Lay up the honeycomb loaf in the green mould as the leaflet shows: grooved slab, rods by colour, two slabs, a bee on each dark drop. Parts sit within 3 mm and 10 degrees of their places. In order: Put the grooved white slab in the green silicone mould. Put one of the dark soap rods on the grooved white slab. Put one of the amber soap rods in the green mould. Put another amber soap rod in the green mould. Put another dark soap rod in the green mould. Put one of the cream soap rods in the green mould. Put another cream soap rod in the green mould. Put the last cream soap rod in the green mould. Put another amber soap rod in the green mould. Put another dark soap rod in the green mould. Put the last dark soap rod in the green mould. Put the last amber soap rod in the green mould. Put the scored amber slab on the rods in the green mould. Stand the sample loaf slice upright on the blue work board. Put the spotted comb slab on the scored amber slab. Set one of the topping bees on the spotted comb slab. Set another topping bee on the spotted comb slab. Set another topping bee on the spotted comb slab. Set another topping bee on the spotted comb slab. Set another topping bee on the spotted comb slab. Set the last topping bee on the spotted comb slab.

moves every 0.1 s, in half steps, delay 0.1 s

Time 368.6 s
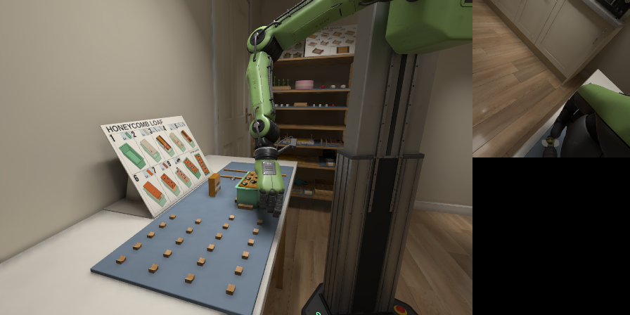C514 R522571382501600509494509401005t518532607i518560608m507544568r490541561e521460442

R500480456503554504500
R499482462501554506500
R500482468499554506500
R500480472499552506500
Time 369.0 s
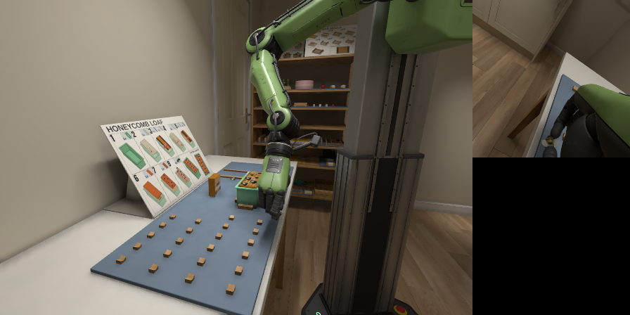C514 R522566372503599510456511411005t518532607i518560608m507544568r490541561e521462439

R499478476499552506500
R499478478497552508500
R498476482497554508500
R500474484497554508500
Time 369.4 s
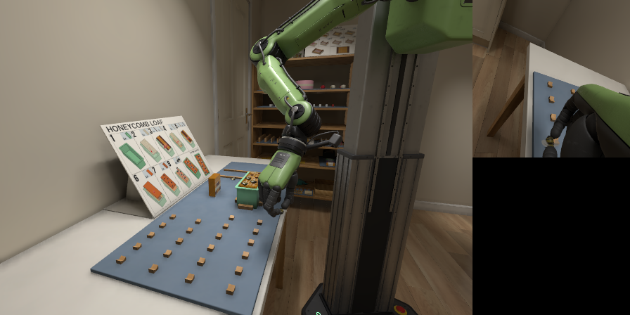C514 R522562367502600508425507434005t518532607i518560608m507544568r490541561e524469438

R502472486497552508500
R502470486497552508500
R501470488497548508500
R503472492497544508500
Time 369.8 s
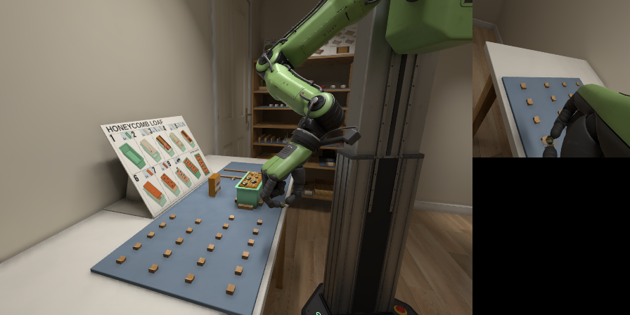C514 R523556363500600504405501468005t518532607i518560608m507544568r490541561e529477435

R503476494499536506500
R502482496500526504500
R502490498500514502500
hold
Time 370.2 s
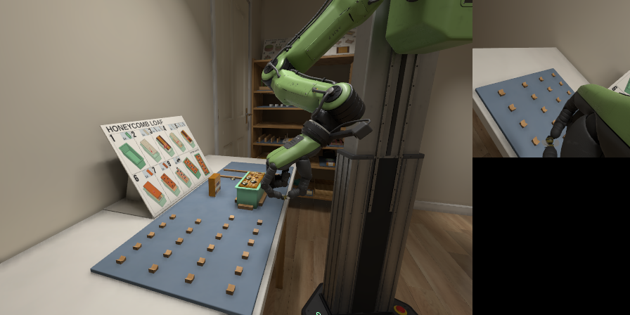C514 R523551362497600503400497495005t518532607i518560608m507544568r490541561e532483431

hold
R500500500500500500500
B501500500
R500500500 B508500500
B522500499
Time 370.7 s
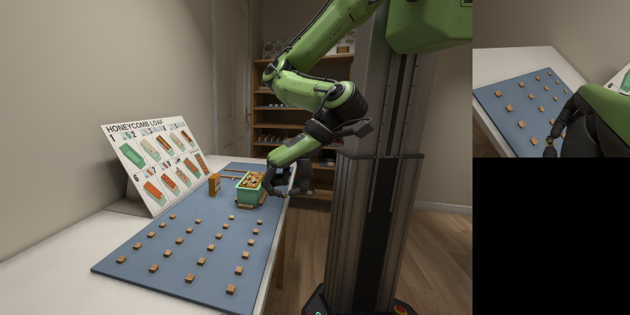C514 R523550362496600503400497497005t518532607i518560608m507544568r490541561e533484431

B538500495
B549499490
B556499490
B558498491
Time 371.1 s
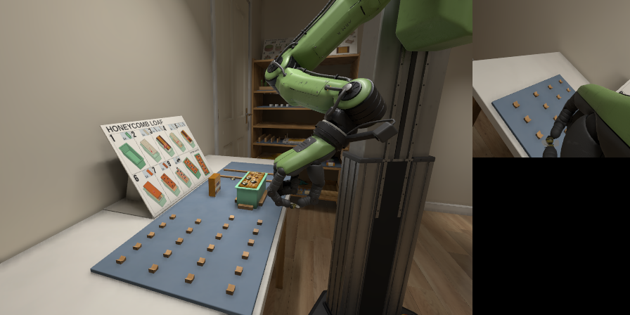C514 R525550347496600503400496496005t518532607i518560608m507544568r490541561e533483416

B554498492
B545498494
B533498496
B518498497
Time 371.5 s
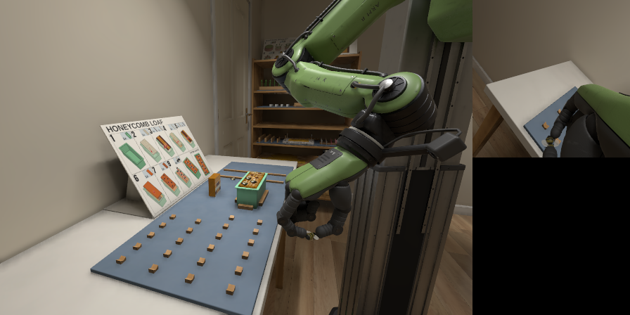C514 R525550324496600504400496497005t518532607i518560608m507544568r490541561e534483394

B505498496
B499498491
B498498481
R500500502 B500498470
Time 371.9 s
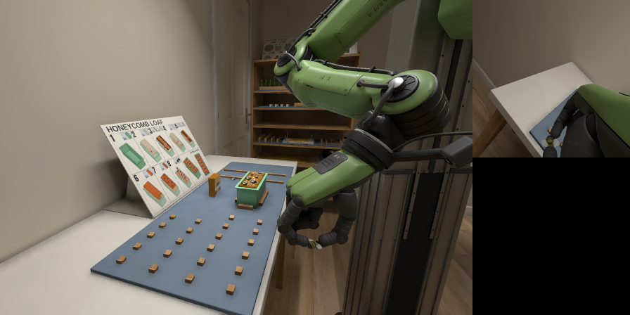C514 R524550323496600504400496499005t518532607i518560608m507544568r490541561e535484391

B500498459
B501498449
R500500502 B500498441
B500498434
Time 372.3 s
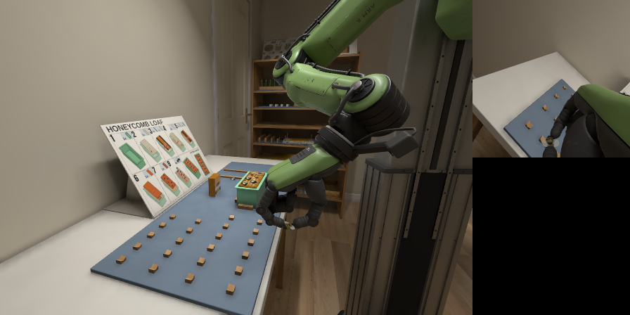C514 R517550336497600504401496510005t518532607i518560608m507544568r490541561e536483403

B500498428
B500498422
R500500500 B500498420
B500498419
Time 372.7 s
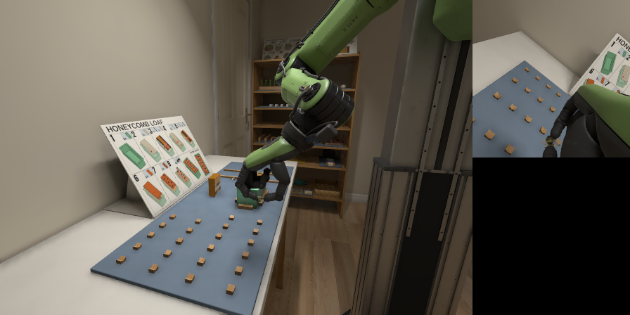C514 R510550362498600504405496531005t518532607i518560608m507544568r490541561e542483423

B500498419
B499498421
R500498500 B499498424
B499498428
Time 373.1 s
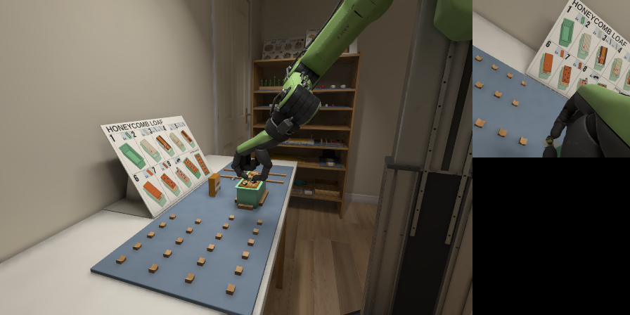C514 R507551392499600505415496553005t518532607i518560608m507544568r490541561e553483444

B499498434
B499498441
B499498449
R500498498 B499498458
